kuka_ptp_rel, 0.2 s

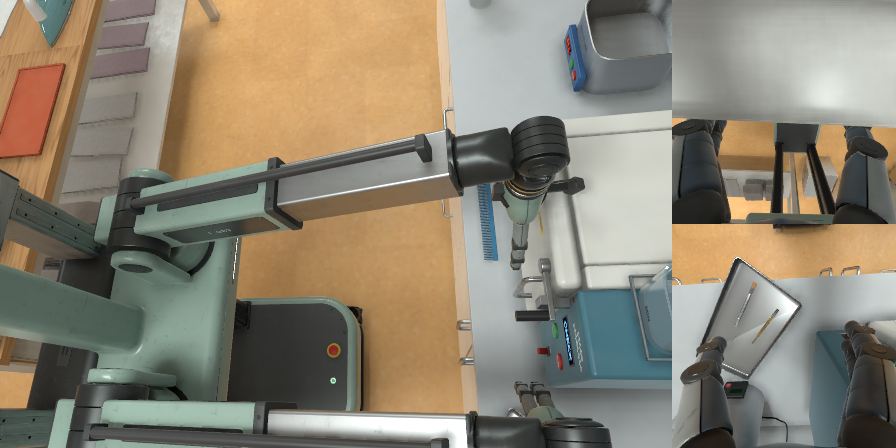R joints 0 101 225 0 -101 -90, 682 -170 181, 0 0 -100, 0 100 0, 126, tips 0 -75 146, 12 74 147, -12 74 147. L joints 0 104 231 0 -104 90, 683 170 209, 0 0 -100, 0 -100 0, 126, tips 0 75 145, 12 -74 147, -12 -74 147. Torso joints 688. Camera 545 -130 998, -19 36 -91, 98 2 -20

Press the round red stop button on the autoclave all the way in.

R: PTP_REL {A1 -0.01, A2 0.03, A3 -1.5, A4 0.10, A5 0.44, A6 0.03}
R: GRIP(124.7)
R: SET_thumb({thumb_x 0.0, thumb_y 6.5, thumb_z 0.0})
R: SET_index({index_x 0.0, index_y -6.5, index_z 0.0})
R: SET_middle({middle_x 0.0, middle_y -6.5, middle_z 0.0})
L: PTP_REL {A1 -0.13, A2 0.08, A3 -1.6, A4 -0.29, A5 0.10, A6 -0.19}
L: GRIP(125.5)
L: SET_thumb({thumb_x 0.0, thumb_y -6.5, thumb_z 0.0})
L: SET_index({index_x 0.0, index_y 6.5, index_z 0.0})
L: SET_middle({middle_x 0.0, middle_y 6.5, middle_z 0.0})
